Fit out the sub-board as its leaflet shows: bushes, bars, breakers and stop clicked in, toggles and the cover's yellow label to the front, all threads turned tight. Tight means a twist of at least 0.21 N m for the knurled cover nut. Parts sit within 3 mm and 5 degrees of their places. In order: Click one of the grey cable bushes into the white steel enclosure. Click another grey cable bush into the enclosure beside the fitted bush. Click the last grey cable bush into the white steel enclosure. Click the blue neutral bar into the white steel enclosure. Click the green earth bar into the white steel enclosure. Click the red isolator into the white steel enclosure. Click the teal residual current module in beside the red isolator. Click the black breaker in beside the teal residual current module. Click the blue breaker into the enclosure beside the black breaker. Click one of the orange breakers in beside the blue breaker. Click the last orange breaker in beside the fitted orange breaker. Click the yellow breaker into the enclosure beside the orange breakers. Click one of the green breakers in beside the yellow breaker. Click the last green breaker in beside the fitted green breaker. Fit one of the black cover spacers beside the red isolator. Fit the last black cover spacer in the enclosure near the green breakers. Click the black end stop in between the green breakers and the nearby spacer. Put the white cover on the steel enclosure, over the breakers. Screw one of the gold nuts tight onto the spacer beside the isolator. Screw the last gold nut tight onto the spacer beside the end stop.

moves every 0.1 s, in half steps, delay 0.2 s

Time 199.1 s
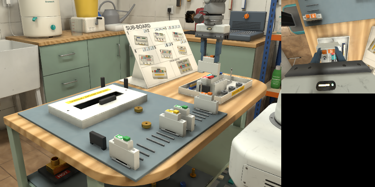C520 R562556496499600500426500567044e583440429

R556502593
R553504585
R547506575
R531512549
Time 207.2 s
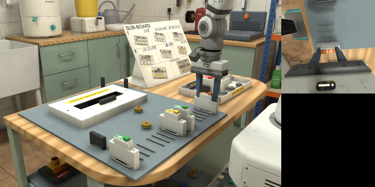C520 R551581459500600500424500565045e572439424

R500498500500500500490
R500488500500500500490
R500474500
R500452500
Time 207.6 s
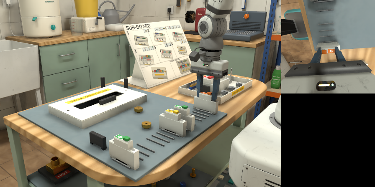C520 R551581459500600500424500565044e572439424

R500432500
R504418506
R508418515
R518434540
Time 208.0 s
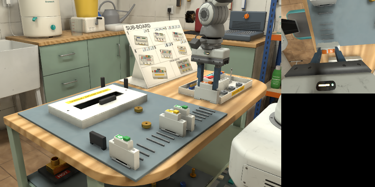C520 R551567459500600500424500565044e580434412

R529456566498502499500
R538478584
R543494593500502500500
R545500594
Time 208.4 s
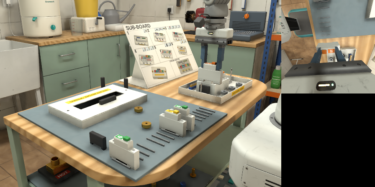C520 R556557469500600499424500565044e584433409

R545500594
R545502594
R543502593503502499500
R542502595
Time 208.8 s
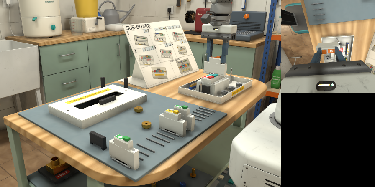C520 R565556489500600499425500566044e584436421

R545500594
R545500594500502500500
R543500593
R538502584
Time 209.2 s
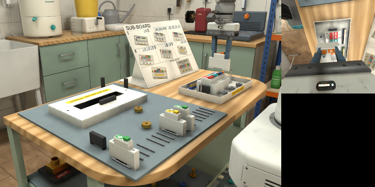C520 R575556512500600500426500567044e586444439

R534506571
R520512544
R508518520
R502512505
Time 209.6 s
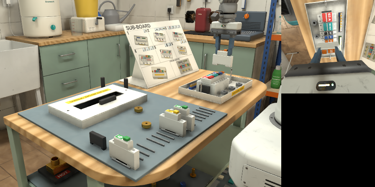C520 R582558528500600499426500567044e589451449

R500504500
hold
hold
hold
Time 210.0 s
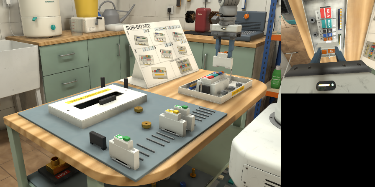C520 R582560528500600500426500567044e589452451

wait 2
R502508501
R501518503
R501534503500502500500
R500546500
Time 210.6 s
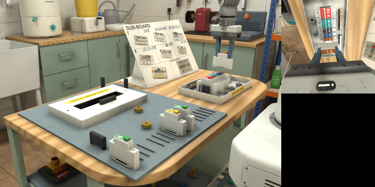C520 R582561528500600500426500567044e589452451

R501554498
R500554500
R500550500
R500542500
